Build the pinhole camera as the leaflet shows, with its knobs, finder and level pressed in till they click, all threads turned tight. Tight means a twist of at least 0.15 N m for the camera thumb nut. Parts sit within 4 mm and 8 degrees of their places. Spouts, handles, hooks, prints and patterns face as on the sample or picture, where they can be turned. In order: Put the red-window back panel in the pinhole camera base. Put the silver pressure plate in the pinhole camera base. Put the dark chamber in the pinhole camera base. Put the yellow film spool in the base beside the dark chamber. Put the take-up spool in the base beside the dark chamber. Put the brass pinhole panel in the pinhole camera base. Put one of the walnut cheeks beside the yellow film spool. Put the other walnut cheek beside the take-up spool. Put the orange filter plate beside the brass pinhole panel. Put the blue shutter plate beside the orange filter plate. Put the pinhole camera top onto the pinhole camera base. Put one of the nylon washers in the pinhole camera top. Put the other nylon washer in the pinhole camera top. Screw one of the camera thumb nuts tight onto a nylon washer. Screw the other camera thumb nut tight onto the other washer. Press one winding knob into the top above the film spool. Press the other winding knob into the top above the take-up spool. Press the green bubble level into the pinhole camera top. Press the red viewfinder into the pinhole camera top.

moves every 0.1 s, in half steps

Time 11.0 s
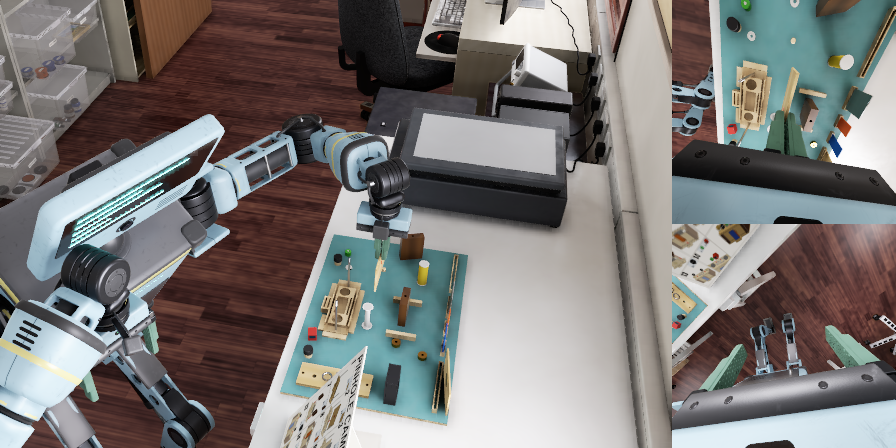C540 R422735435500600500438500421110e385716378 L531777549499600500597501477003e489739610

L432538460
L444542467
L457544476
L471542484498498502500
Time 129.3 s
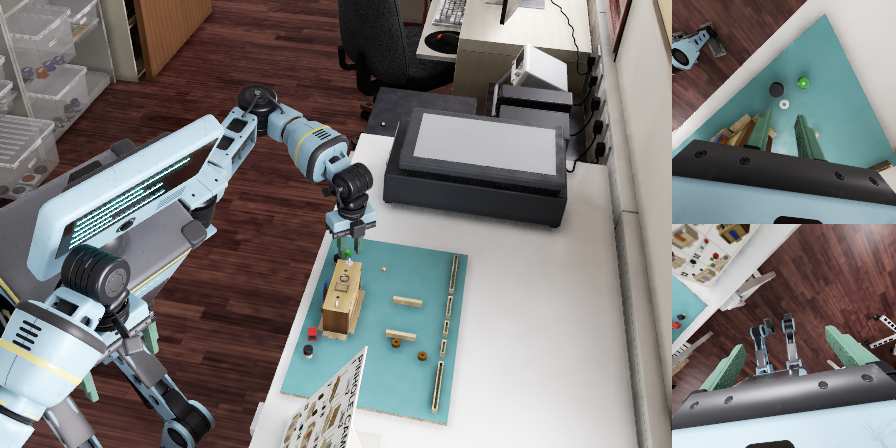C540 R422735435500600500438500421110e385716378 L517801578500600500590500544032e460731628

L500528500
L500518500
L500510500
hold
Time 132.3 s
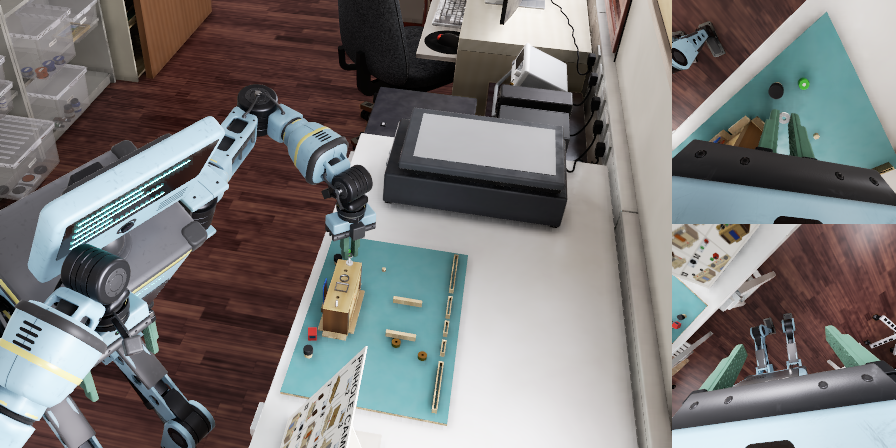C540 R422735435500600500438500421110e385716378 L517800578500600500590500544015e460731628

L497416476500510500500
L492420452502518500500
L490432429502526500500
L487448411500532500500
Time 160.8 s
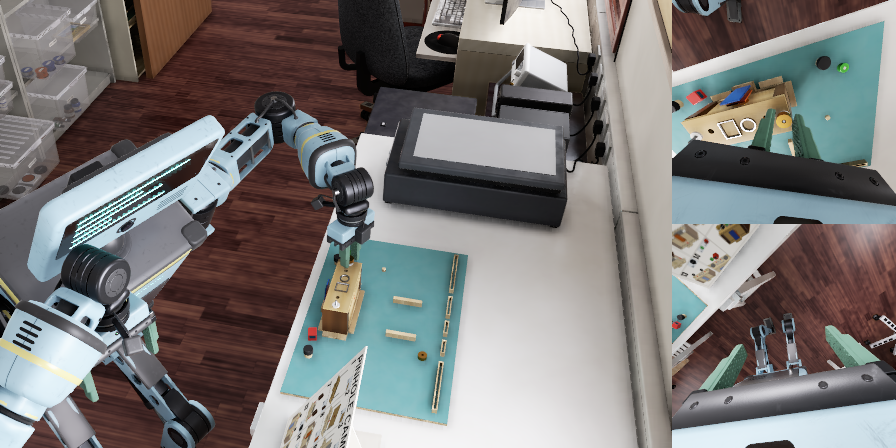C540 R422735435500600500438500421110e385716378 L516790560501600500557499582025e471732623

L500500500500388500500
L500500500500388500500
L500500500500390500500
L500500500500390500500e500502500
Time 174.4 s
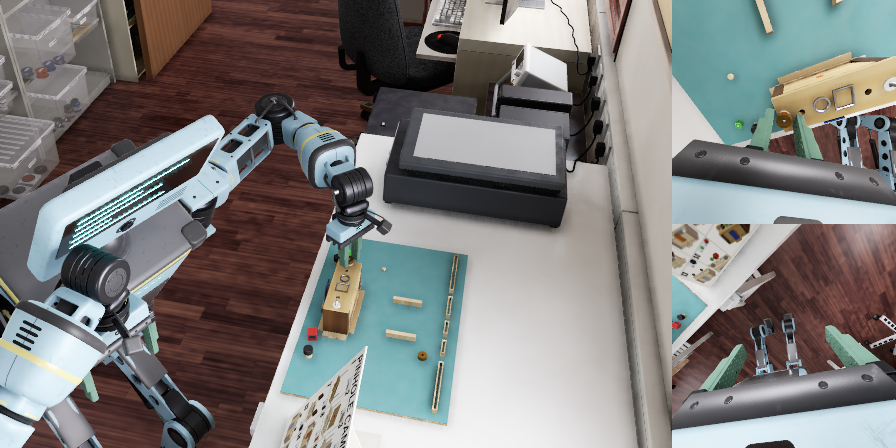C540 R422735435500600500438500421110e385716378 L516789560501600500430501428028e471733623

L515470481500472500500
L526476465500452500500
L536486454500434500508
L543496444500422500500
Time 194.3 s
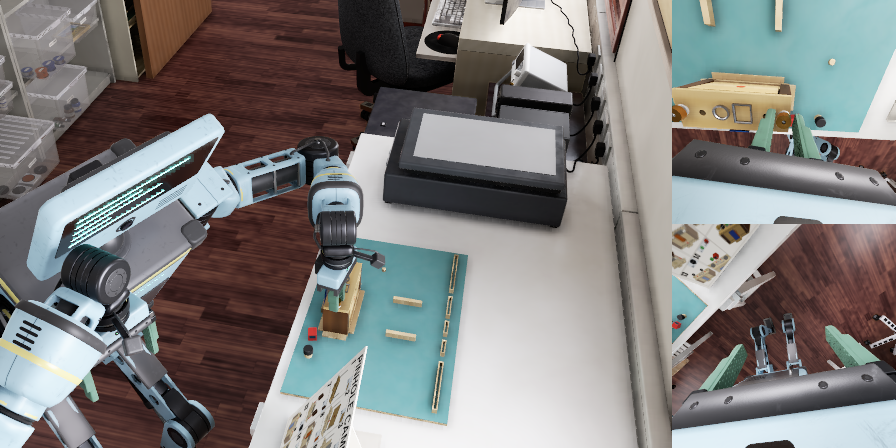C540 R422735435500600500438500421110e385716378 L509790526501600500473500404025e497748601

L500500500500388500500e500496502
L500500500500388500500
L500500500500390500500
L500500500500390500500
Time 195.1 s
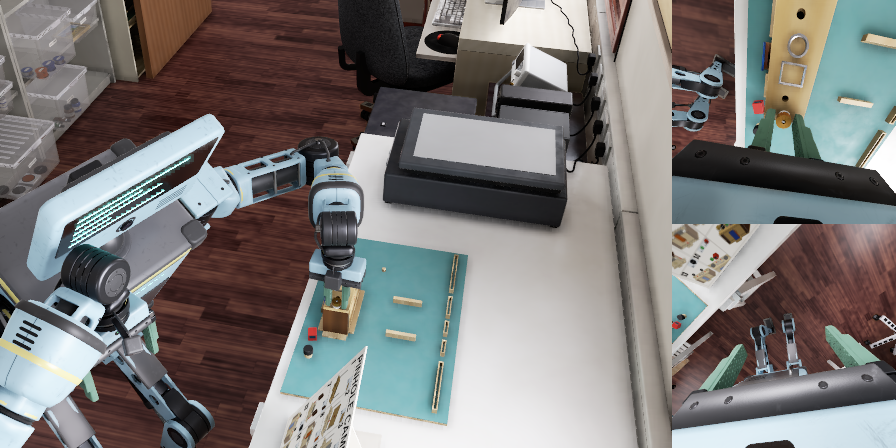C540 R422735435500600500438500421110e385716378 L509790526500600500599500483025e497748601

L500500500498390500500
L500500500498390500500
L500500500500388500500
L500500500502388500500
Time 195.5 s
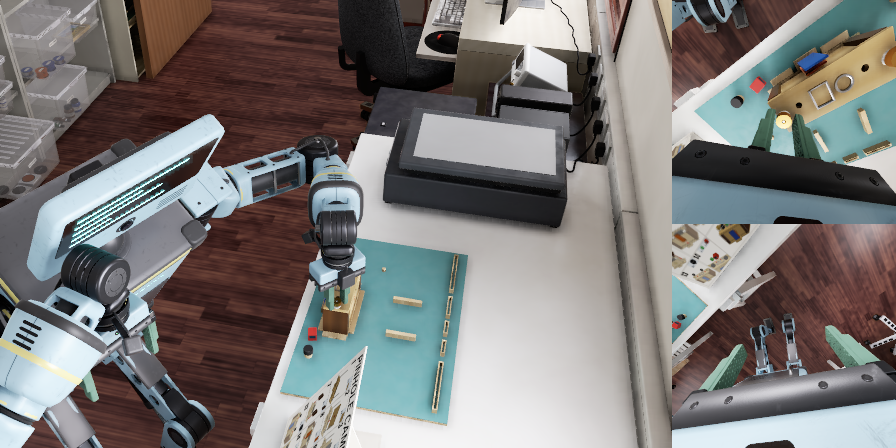C540 R422735435500600500438500421110e385716378 L509790526500600500579500562025e497748601

L500500500500390500500
L500500498500390500500
L500500500500388500500
L500500500500388500500e500492502
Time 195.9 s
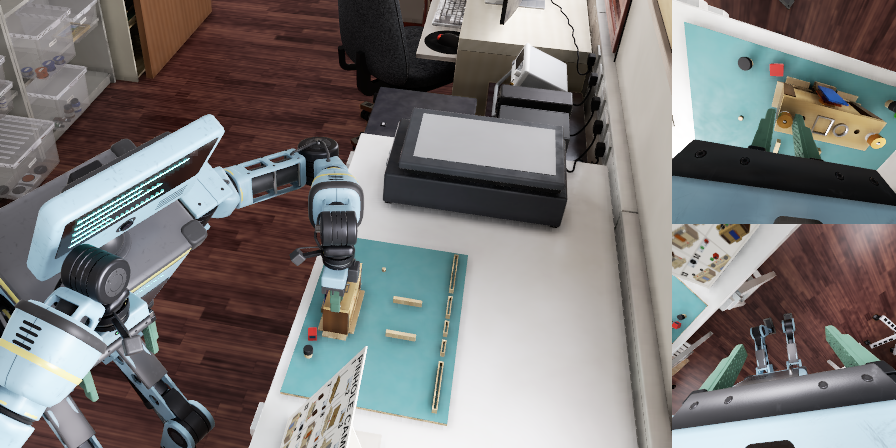C540 R422735435500600500438500421110e385716378 L509790526500600500507500600025e497748601

L500500500500388500500
L500500500500388500500
L500500500500390500500
L500500500500390500500
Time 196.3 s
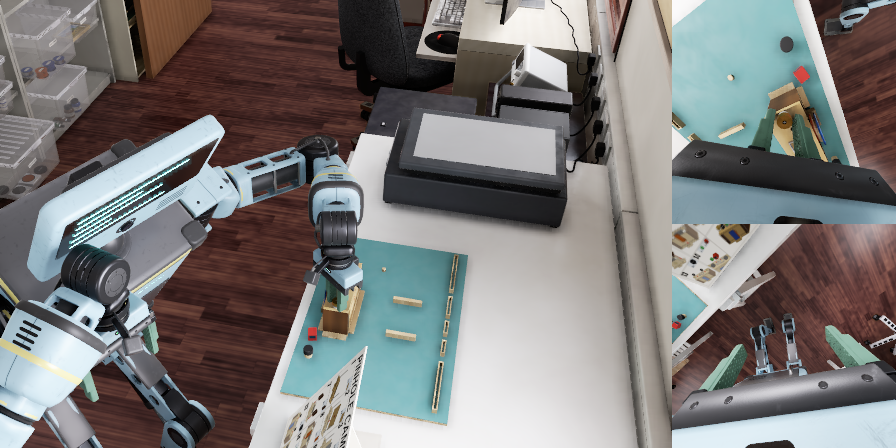C540 R422735435500600500438500421110e385716378 L509790526500600500431500572025e497747601

L500500500500388500500
L500500500500406500500
L500500500502448500500
hold
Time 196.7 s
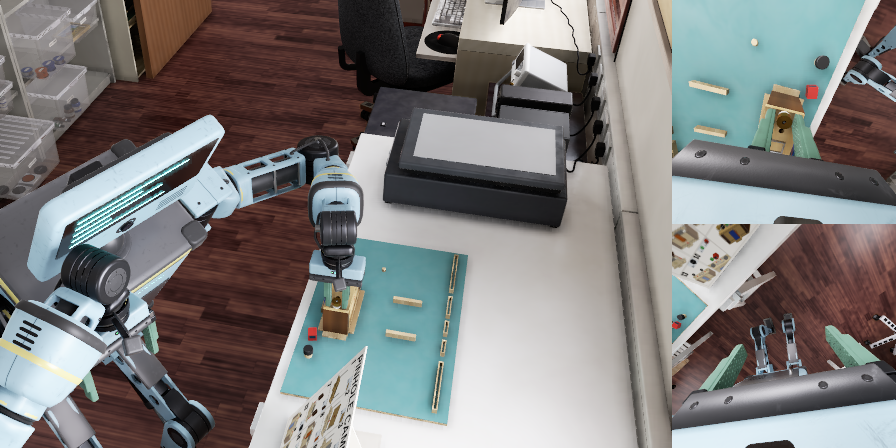C540 R422735435500600500438500421110e385716378 L509790526500600500401500517025e497748601

hold
hold
L500500500498500500475
hold
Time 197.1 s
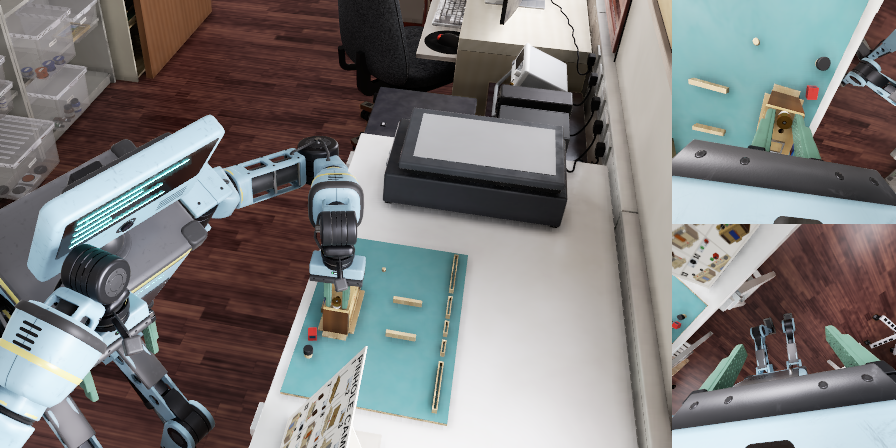C540 R422735435500600500438500421110e385716378 L509790526500600500401500516020e497748601

hold
hold
L500500500502518500500
L500500500502562500500
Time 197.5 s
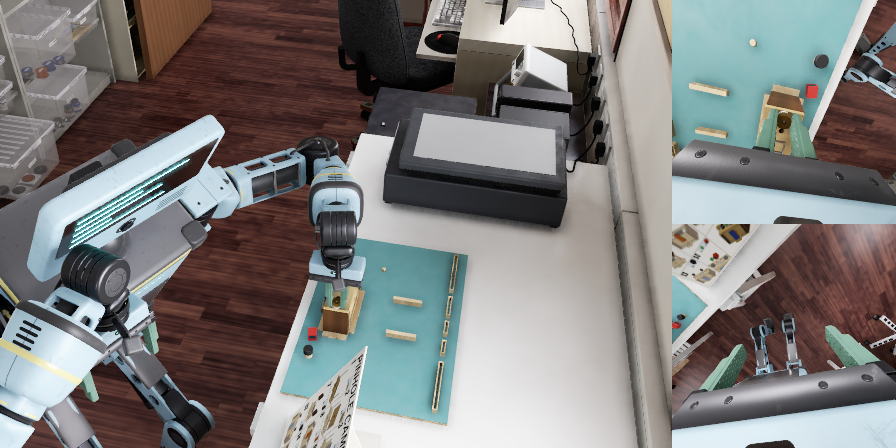C540 R422735435500600500438500421110e385716378 L509790526500600500404500527018e497748601

L500500500500596500500
L500500500500608500500
L502500500500610500500e500494500
L502500500500612500500
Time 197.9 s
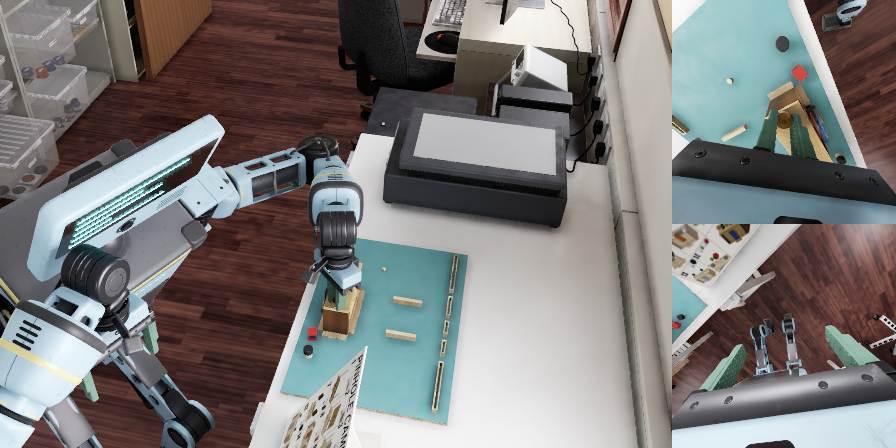C540 R422735435500600500438500421110e385716378 L509790526500600500453500588018e497748601

L500500500500612500500
L500500500500612500500
L500500500500612500500
L500500500500612500500
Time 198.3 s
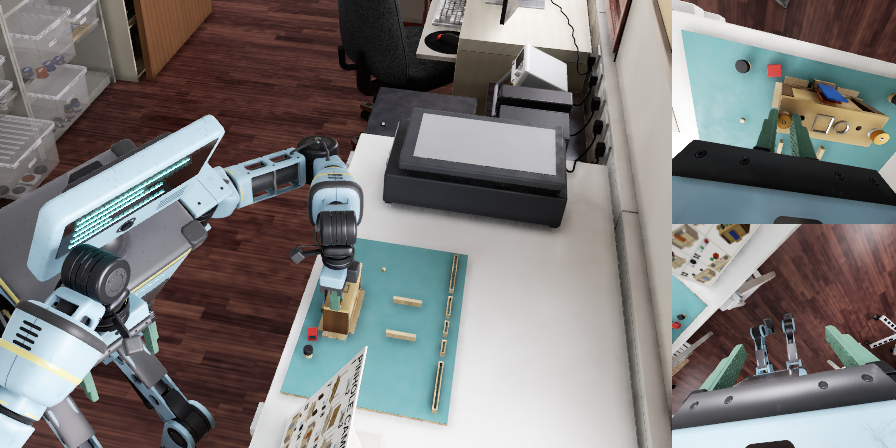C540 R422735435500600500438500421110e385716378 L509790526500600500534500594018e497748601

L500500498500612500500
L500500498500612500500
L500500498500612500500e500496502
L500500498500610500500
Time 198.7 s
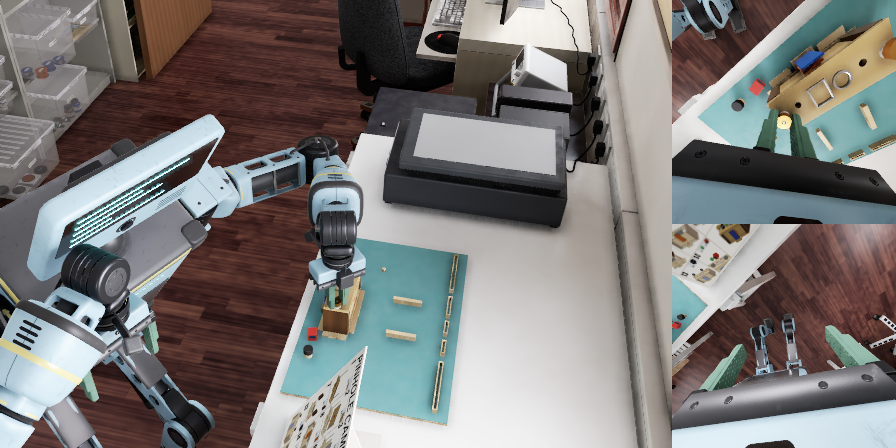C540 R422735435500600500438500421110e385716378 L509790526500600500593500538018e497748601

L500500498500610500500
L500500498500612500500
L500500498500612500500
L500500498500612500500
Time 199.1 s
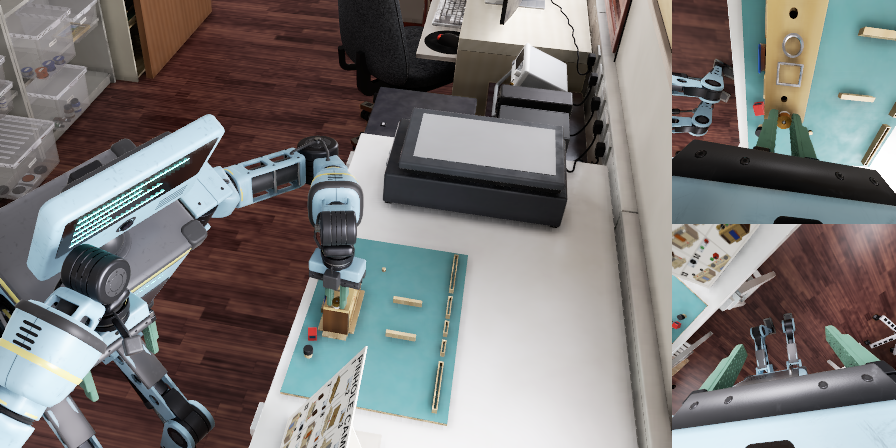C540 R422735435500600500438500421110e385716378 L509790526500600500590500457018e497748601

L500500498500612500500
L500500498500612500500
L500500498500612500500e500494502
L500500498500612500500
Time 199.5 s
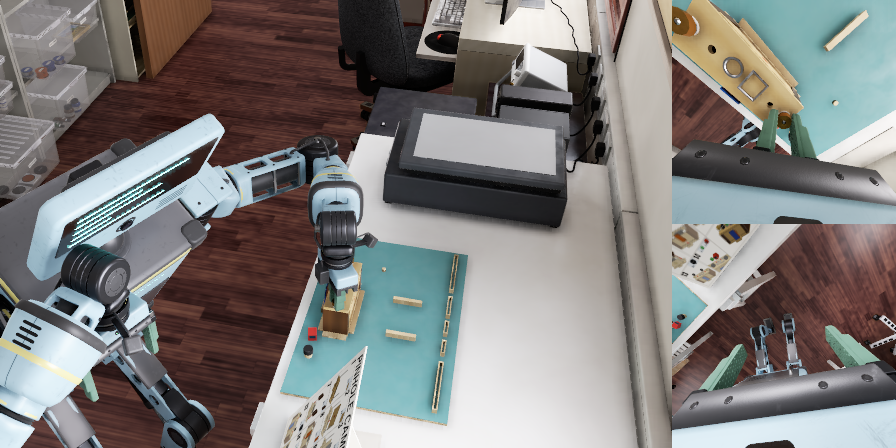C540 R422735435500600500438500421110e385716378 L509790526501600500528499404018e497748601

L500500498500612500500
L500500498502612500500
L500500500502610500500
L500500500500610500500
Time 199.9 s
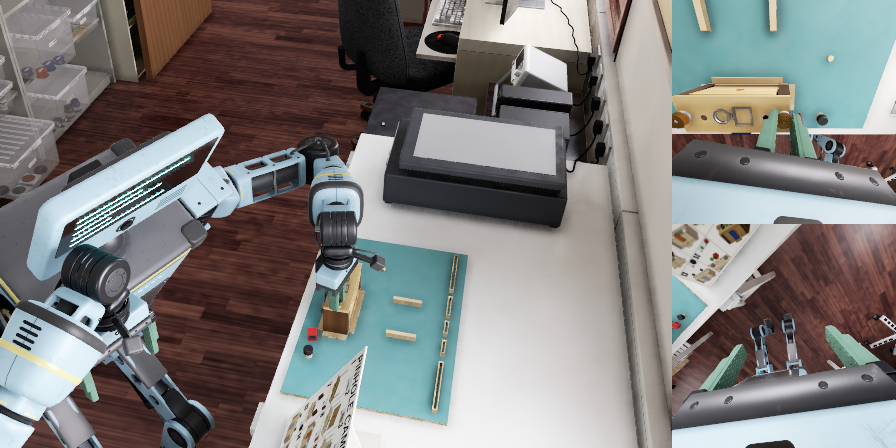C540 R422735435500600500438500421110e385716378 L509790526500600500448500414018e497748601

L500500500500612500500
L500500500500612500500
L500500500500594500500
L500500500500552500500
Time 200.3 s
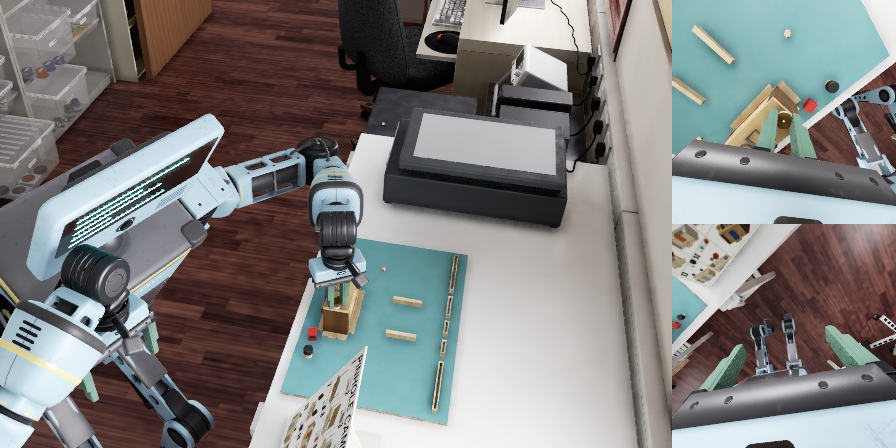C540 R422735435500600500438500421110e385716378 L509790526500600500404500471018e497748601

hold
hold
L500500500500500500510
L500500500500500500507
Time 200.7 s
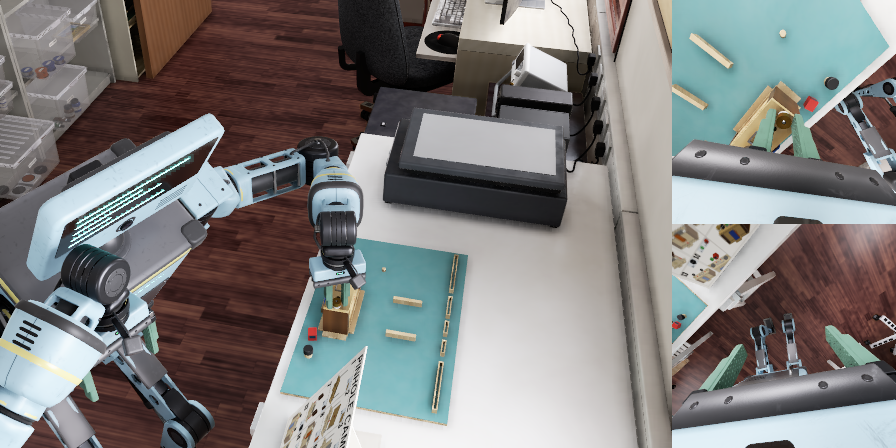C540 R422735435500600500438500421110e385716378 L509790526500600500404500474028e497748601

hold
hold
L500500500500496500500
L500500500500462500500e500494502
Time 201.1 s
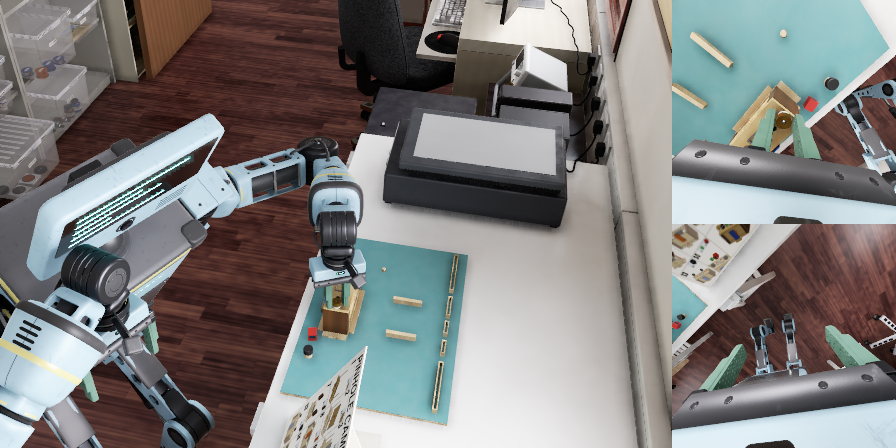C540 R422735435500600500438500421110e385716378 L509790526500600500405500469025e497748601

L500500500500418500500
L500500500500394500500
L500500500500390500500
L500500500500390500500
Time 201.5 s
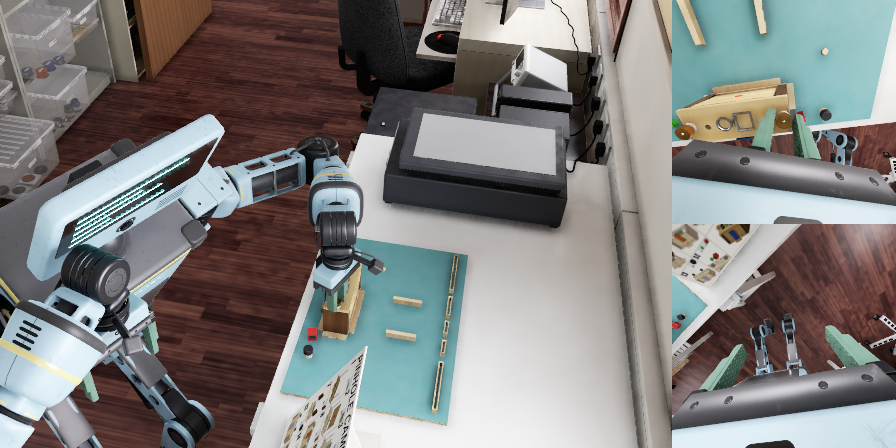C540 R422735435500600500438500421110e385716378 L509790526501600500454500411025e497748601

L500500500500390500500
L500500500500388500500
L500500500500388500500e500496502
L500500500500388500500
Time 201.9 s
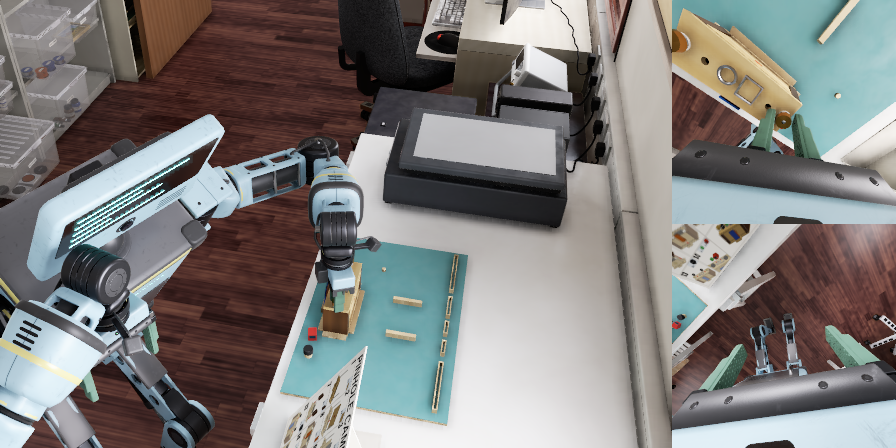C540 R422735435500600500438500421110e385716378 L509790526500600500534500406025e497748601

L500500500500388500500
L500500500500388500500
L500500500500390498500
L500500500500388498500
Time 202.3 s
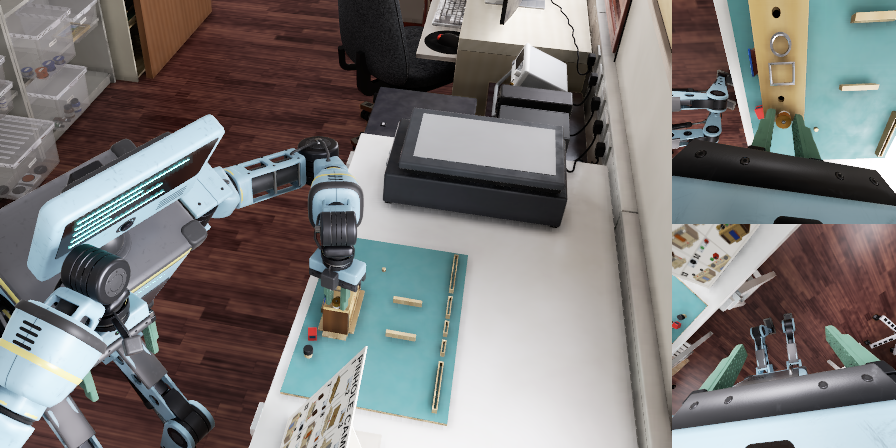C540 R422735435500600500438500421110e385716378 L509790526500600500588500453025e497748601

L500500500500388500500
L500500500498390500500e498494504
L500500500500390500500
L500500500500388500500
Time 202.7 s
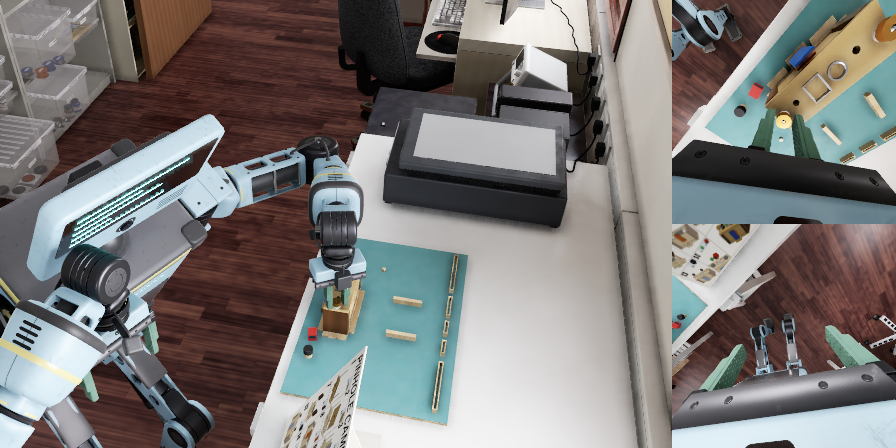C540 R422735435500600500438500421110e385716378 L509790526500600500590500544025e497748601

L500500498500388500500
L500500500500388500500
L500500500500388500500
L500500500500390498500e500494502
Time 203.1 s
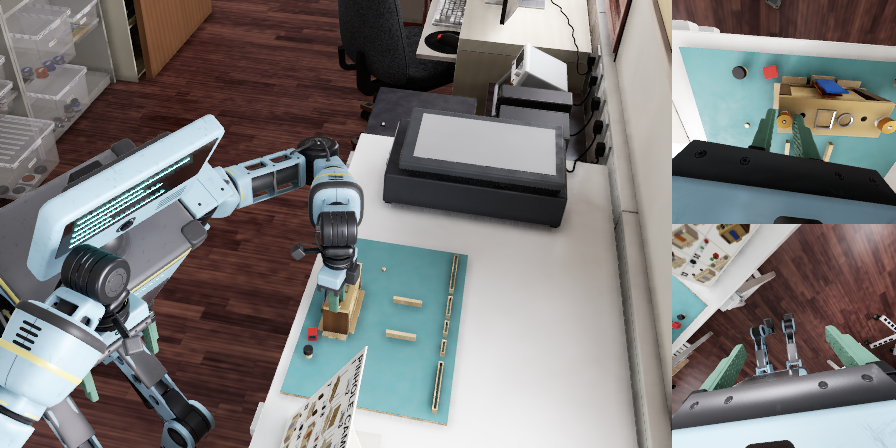C540 R422735435500600500438500421110e385716378 L509790526500600500527500596025e497748601

L500500500500390498500
L500500500500388500500
L500500500500388502500
L500500500500388500500
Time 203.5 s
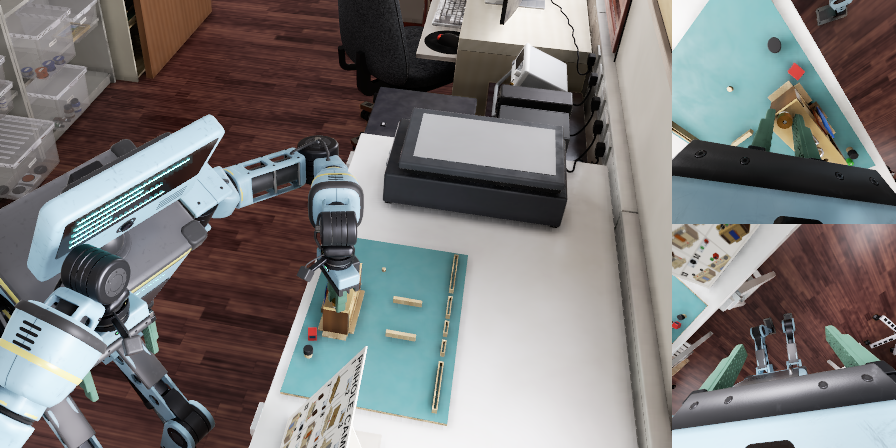C540 R422735435500600500438500421110e385716378 L509790526500600500447500585025e497748601

L500500500500390500500
L500500500500390500500
L500500500500392500500
L500500500500426500500
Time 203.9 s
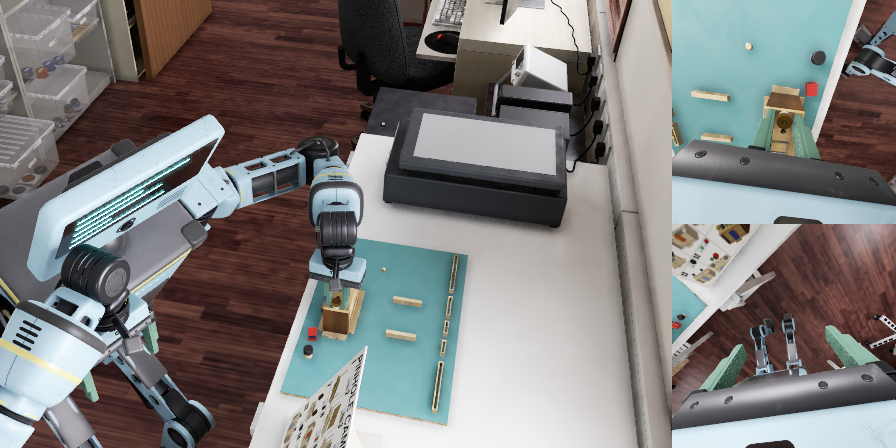C540 R422735435500600500438500421110e385716378 L509790526500600500403500522025e497748601

L500500500500470500500
L500500500500494500500
hold
L500500500500500500475
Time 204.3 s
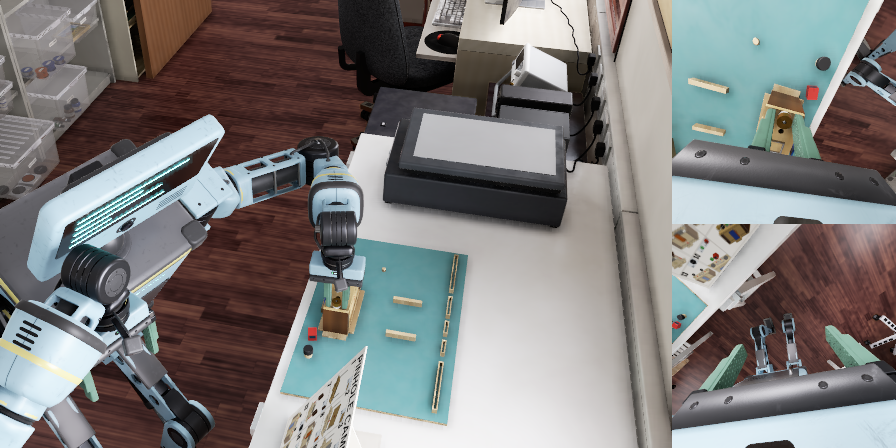C540 R422735435500600500438500421110e385716378 L509790526500600500401500516025e497748601

hold
hold
hold
L500500500500504500500
L500500500500538500500e500494500
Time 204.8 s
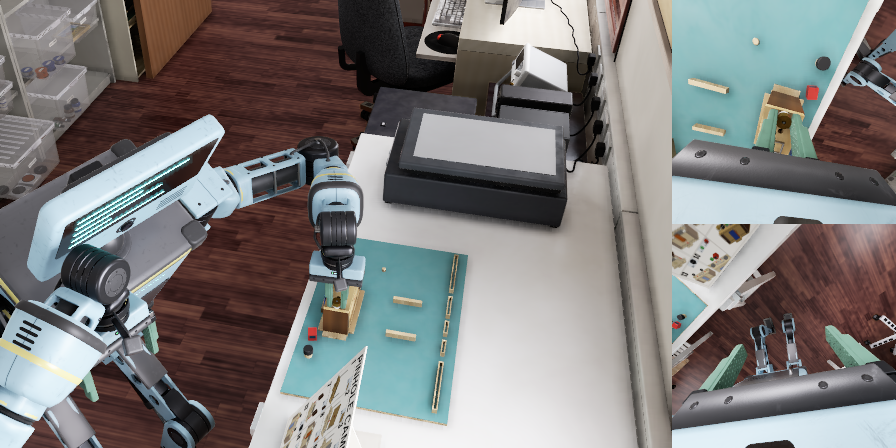C540 R422735435500600500438500421110e385716378 L509790526501600500401501517019e497748601

L500500500500582500500
L500500500500606500500
L500500500502610500500
L500500500502612500500
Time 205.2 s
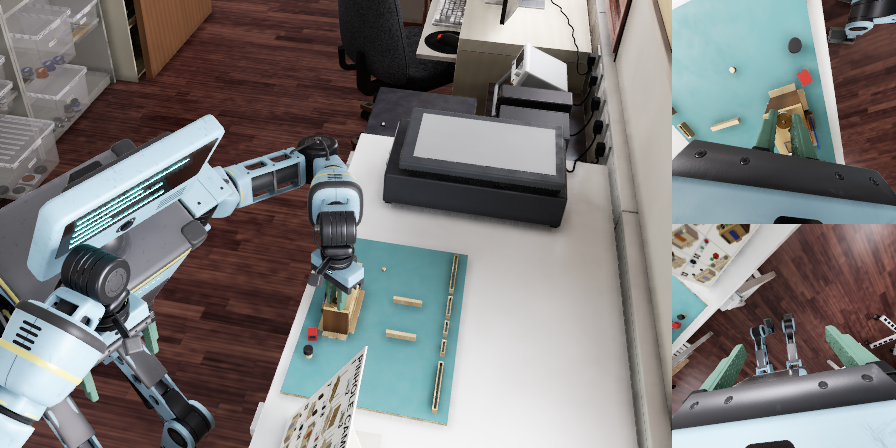C540 R422735435500600500438500421110e385716378 L509790526501600500436501577019e497748601

L500500500500612500500
L500500500500612500500
L500500500500610500500e500494500
L502500500500610500500
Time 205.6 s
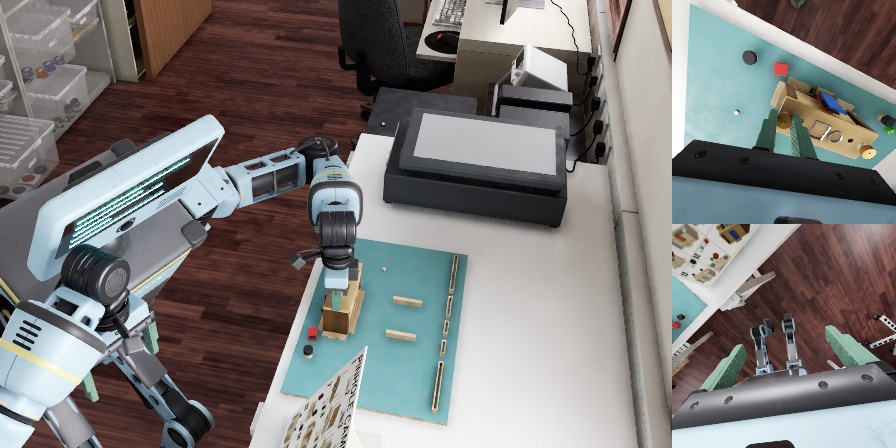C540 R422735435500600500438500421110e385716378 L509790526501600500514500599019e497748601

L502500498502612500500
L500500498502612500500
L500500500500612500500
L500500500500610500500
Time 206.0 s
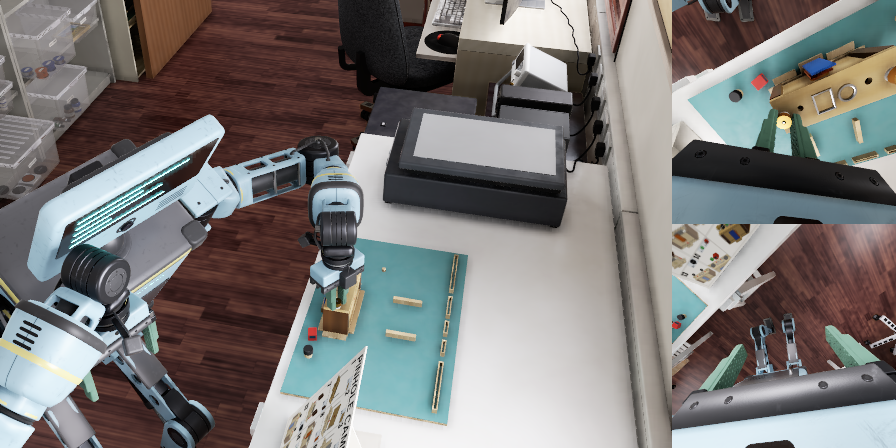C540 R422735435500600500438500421110e385716378 L509790526500600500583500556019e497748601

L500500500500610500500
L500500498500612500500
L500500498500612500500
L500500498500612500500e500494502
